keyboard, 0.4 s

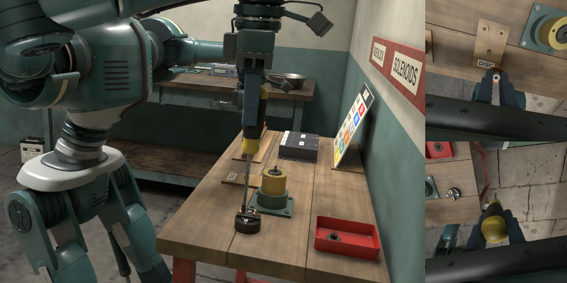R 63 135 584, 0 100 1, -13 1 -99, 29. L 106 290 1008, -1 100 1, -24 1 -97, 12. Base. Camera 428, 2 30 96, 100 -6 0

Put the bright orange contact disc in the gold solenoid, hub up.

R> x29 L> d38 r6 s78 x12
